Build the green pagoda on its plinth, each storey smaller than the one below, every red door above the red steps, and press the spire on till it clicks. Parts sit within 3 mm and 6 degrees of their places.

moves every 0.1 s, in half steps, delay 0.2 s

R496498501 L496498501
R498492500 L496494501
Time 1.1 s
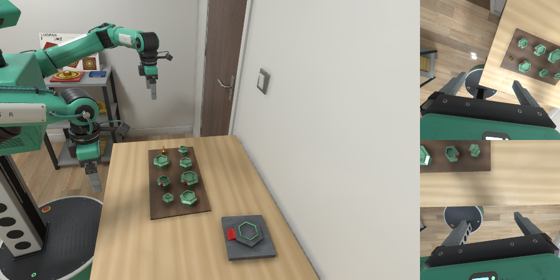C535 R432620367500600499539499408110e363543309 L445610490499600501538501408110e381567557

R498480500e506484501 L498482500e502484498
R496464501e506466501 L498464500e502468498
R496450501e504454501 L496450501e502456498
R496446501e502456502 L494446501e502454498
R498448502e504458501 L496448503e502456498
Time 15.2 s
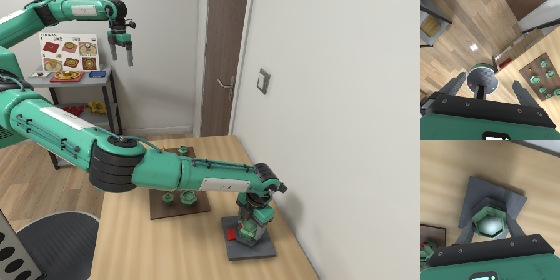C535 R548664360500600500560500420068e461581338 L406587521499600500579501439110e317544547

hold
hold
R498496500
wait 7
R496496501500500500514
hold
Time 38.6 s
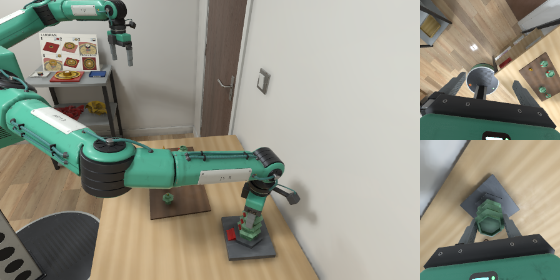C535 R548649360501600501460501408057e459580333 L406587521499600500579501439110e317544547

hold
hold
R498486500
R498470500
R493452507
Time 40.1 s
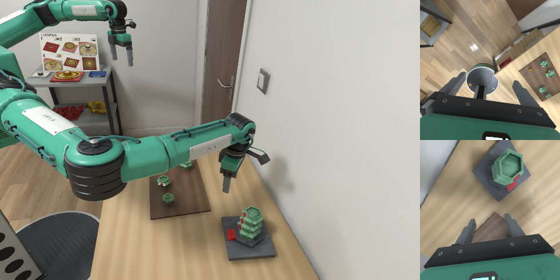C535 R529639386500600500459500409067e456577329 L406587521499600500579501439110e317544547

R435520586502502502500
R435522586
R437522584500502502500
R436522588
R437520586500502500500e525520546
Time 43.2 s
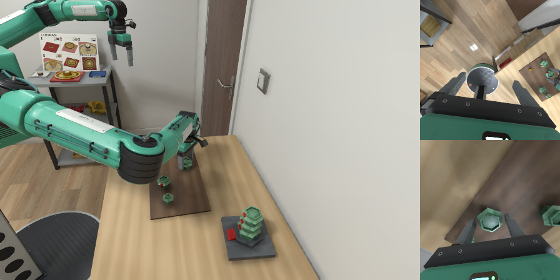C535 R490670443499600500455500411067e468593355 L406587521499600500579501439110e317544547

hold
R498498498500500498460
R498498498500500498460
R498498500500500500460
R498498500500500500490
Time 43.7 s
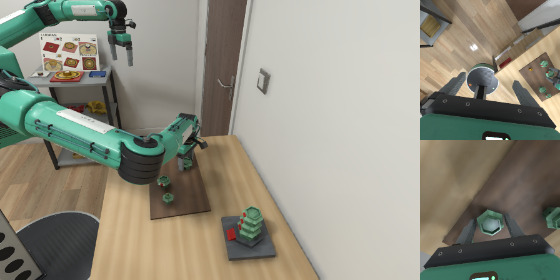C535 R490671443500600500455500411055e468593355 L406587521499600500579501439110e317544547

R496498501500500500490
R496498501500500500490
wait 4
R498480498
R500458498
R504432491
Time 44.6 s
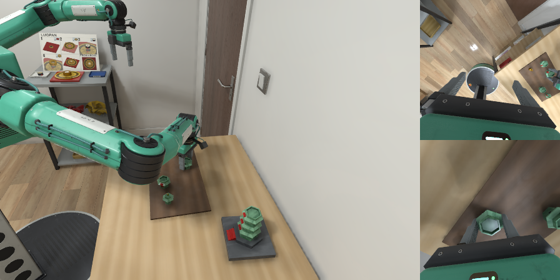C535 R490671443500600500455500411052e468593355 L406587521499600500579501439110e317544547

R512418479
R528420456500494500500
R542430435500488500500
R552444421500480500500
R557454416500472500500
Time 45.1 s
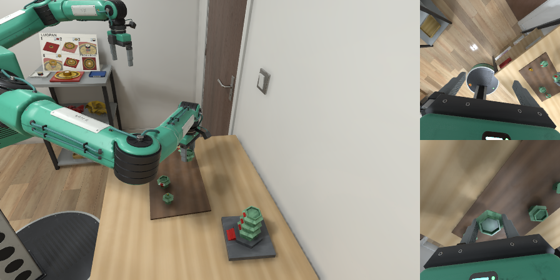C535 R493656438500600500456500410052e467588350 L406587521499600500579501439110e317544547

R559460415500464500500
R558464413500460500500
R560464413500458498500
R560464413500458498500
R558464413500458498500
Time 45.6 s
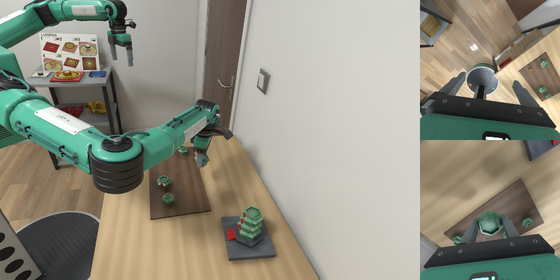C535 R508644416499600501482501402052e461581337 L406587521499600500579501439110e317544547

R558466411500456500500
R558468411500456500500
R560470411500458498500
R560474409498458498500
R560478411498460498500
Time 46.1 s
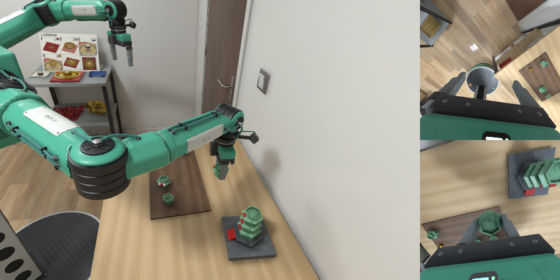C535 R524636393499600501521501402052e456577330 L406587521499600500579501439110e317544547

R560486411500462498500
R558494413500468498500
R550502423500476498500
R541512439498484498500
R525520462498492498500
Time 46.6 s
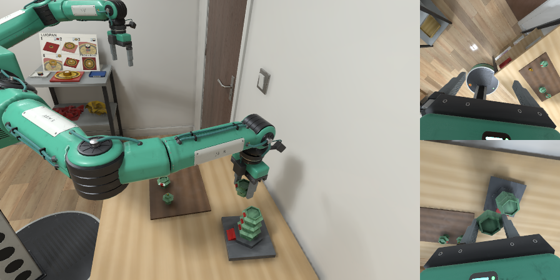C535 R541632370500600501553501415052e456577330 L406587521499600500579501439110e317544547

R511520482
R502512491
hold
hold
hold
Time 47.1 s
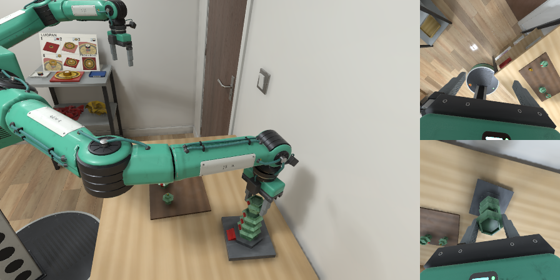C535 R548636360500600500559500419052e458579333 L406587521499600500579501439110e317544547

hold
hold
R494498501
hold
R496496501
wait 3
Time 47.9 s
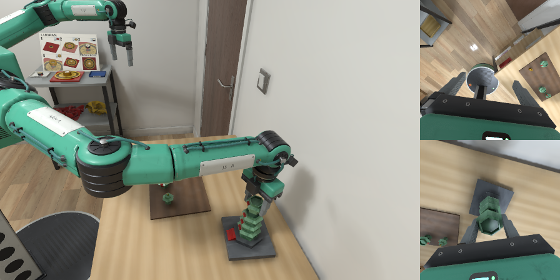C535 R548637360500600500559500419052e458579333 L406587521499600500579501439110e317544547

R496500499
R496504499
R495506497
R495506497500498500500
R496506499
R496506499
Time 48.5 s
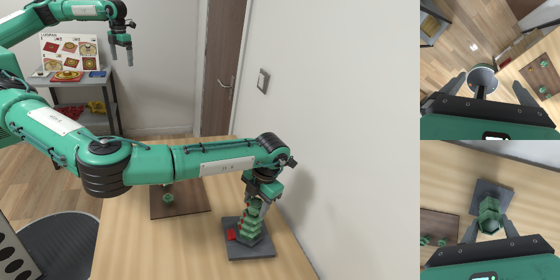C535 R548638360500600500559500419052e458579333 L406587521499600500579501439110e317544547

R498506500
R498506500
R496506501
R496506501
hold
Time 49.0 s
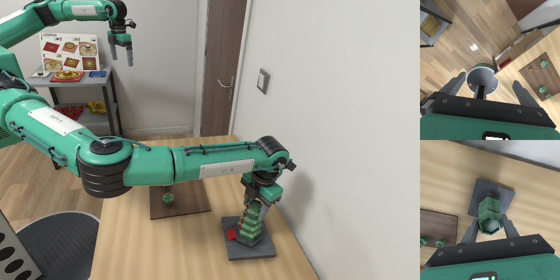C535 R548641360500600500560500420052e458579333 L406587521499600500579501439110e317544547

hold
R496500499500500500515
hold
hold
hold
R498492500
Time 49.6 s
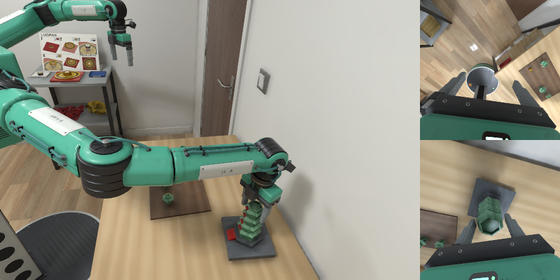C535 R547642360500600500560500420067e458579333 L406587521499600500579501439110e317544547

R498476500
R494458501
R480444510
R462440524500500500495
R437456541
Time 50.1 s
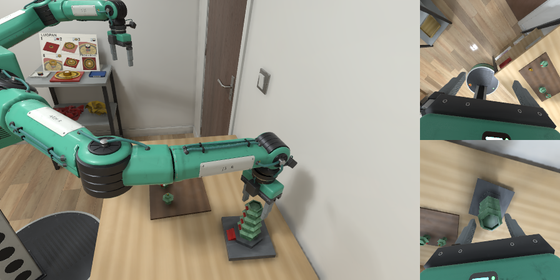C535 R547636360500600500560500420067e458579333 L406587521499600500579501439110e317544547

R415476555502498500500
R404498562502496500500
R402510564500494502500
R404520564500492502500
R404528564500492502500
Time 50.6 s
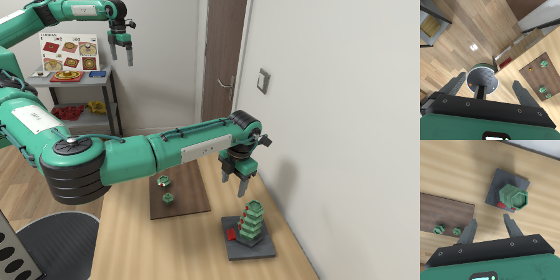C535 R528630373501600500561499421062e451572323 L406587521499600500579501439110e317544547

R404532562502492502500e489500488
R406534561502492502500e492502491
R408534561502492500500
R406538561500492500500
R408538563500492502500
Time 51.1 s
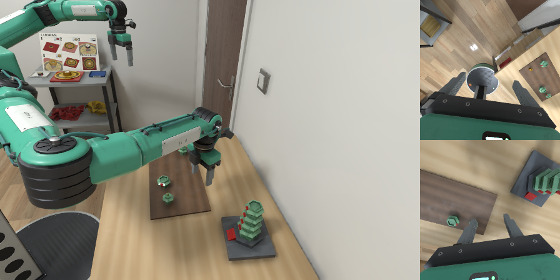C535 R504638389500600500567500426062e446570318 L406587521499600500579501439110e317544547

R406538563500492502500
R410540560500492500500
R415542555502492500500
R426544547502494502500
R440544536500494502500
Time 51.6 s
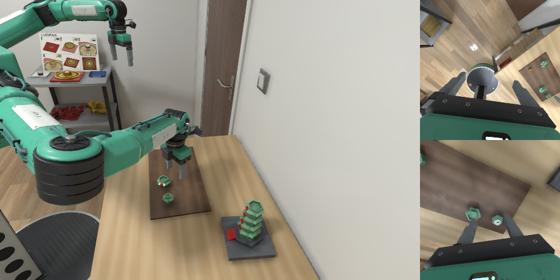C535 R481649406501600500572499431062e449571321 L406587521499600500579501439110e317544547

R462538524
R480528512
R491514504
hold
R498498500500498500500
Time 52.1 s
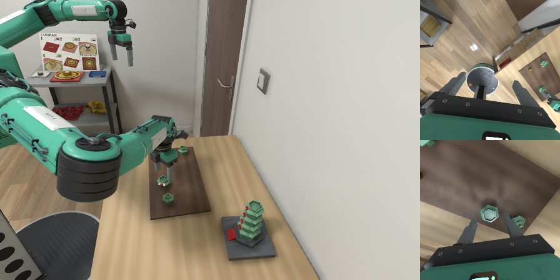C535 R470659413500600500574500433062e454575326 L406587521499600500579501439110e317544547

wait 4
R498496498
hold
hold
hold
R496514499
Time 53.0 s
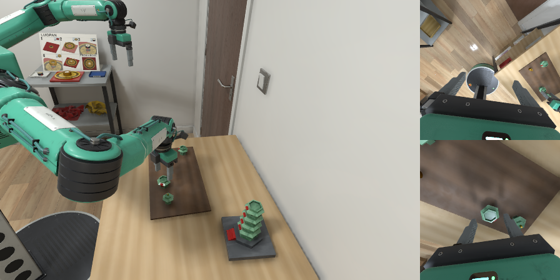C535 R470659413500600500575500434062e454575326 L406587521499600500579501439110e317544547

R493532497
R493544497
R496546499
R496538499
R498526498
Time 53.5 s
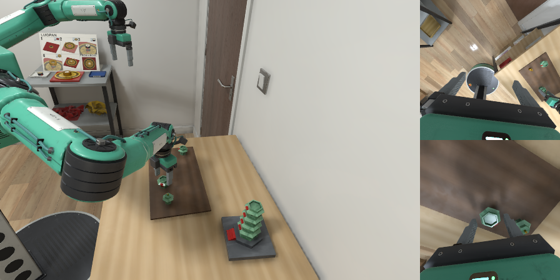C535 R470666413500600500575500434062e455577327 L406587521499600500579501439110e317544547

R498512498
hold
hold
R498496500500500500460
R498496500500500500460
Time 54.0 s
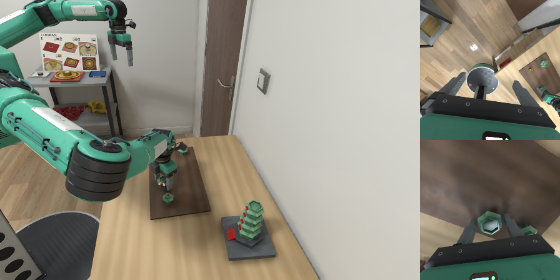C535 R470672412500600500575500434062e456579329 L406587521499600500579501439110e317544547

R498498500500500500460
R498498498500500500490
R498498498500500498490
R498498498500502498490
hold
hold
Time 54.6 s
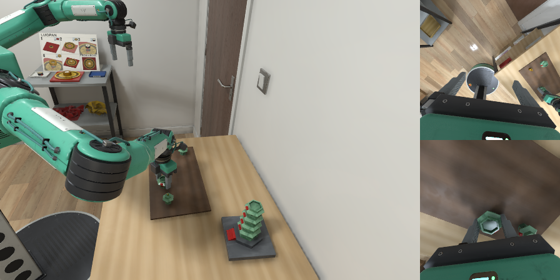C535 R470672412500600500575500434047e456578329 L406587521499600500579501439110e317544547

hold
hold
R498480500
R500460500
R505434495
R514418489
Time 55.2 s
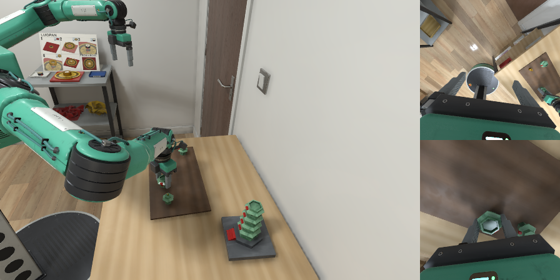C535 R470669412500600500574500433047e456578329 L406587521499600500579501439110e317544547

R536416475500506500500
R554424461500514502500e476482470
R568434452500524500500
R576442451500532500500
R579448446500540500500
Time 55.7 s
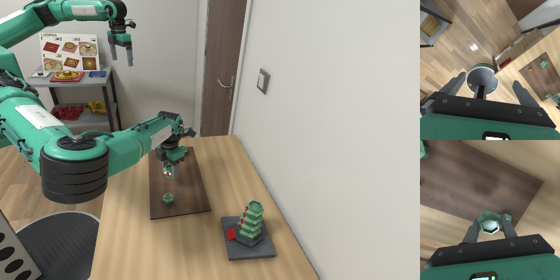C535 R479650406500600500570500428047e450572322 L406587521499600500579501439110e317544547

R579450446500546498500
R579452446500546498500
R579452446500546500500
R579454446500548500500
R579456444498548498500
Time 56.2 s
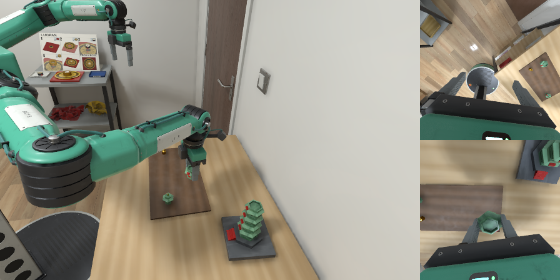C535 R503636391499600501533501406047e446569318 L406587521499600500579501439110e317544547

R581458443498548498500
R581462443498546498500
R583468443500546498500
R585474443500546498500
R584482441498542498500
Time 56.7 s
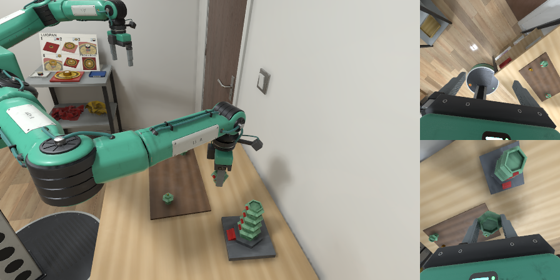C535 R523627377499600500495500400047e448570320 L406587521499600500579501439110e317544547

R583494443498536498500
R572506451498526498500
R555514461500516498500
R534518475500508498500
R518518486
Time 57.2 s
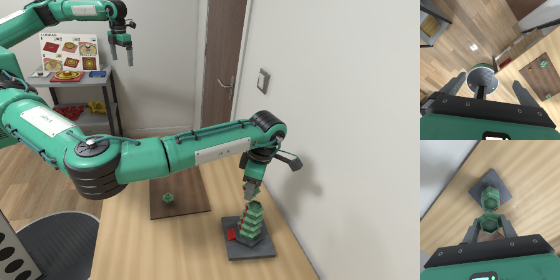C535 R544625363499600501463500407047e456576329 L407587521499600500579501439110e317544547

R505512495
hold
hold
hold
hold
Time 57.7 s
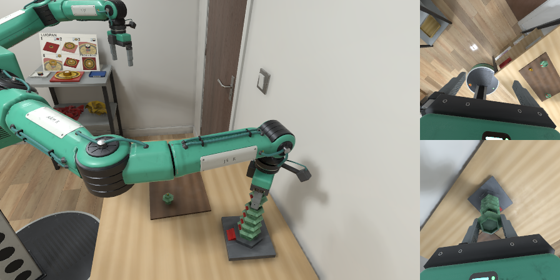C535 R548629360500600501461501408047e459579333 L406587521499600500579501439110e317544547

hold
R496498499
R496502499498500500500
R496504499
R494506499498502498500
R494506499
R496506499
R498506498
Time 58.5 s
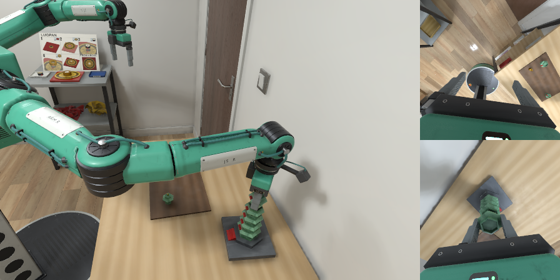C535 R548630360500600499461499408047e458579333 L406587521499600500579501439110e317544547

R498508500
R496508501
R496506499
R496504499
hold
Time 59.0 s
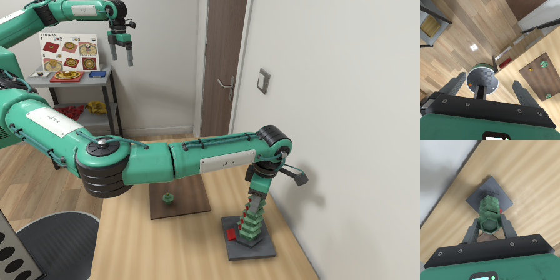C535 R548634360500600499460499408047e458579333 L406587521499600500579501439110e317544547

hold
hold
R498500498500500500515
hold
hold
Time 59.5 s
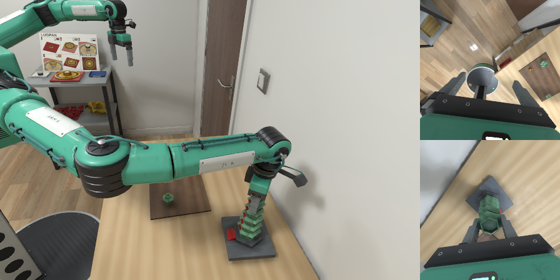C535 R547634360500600499460500408047e458579333 L406587521499600500579501439110e317544547

R496496501
R496492501
R496478501
R494460503
R489446514
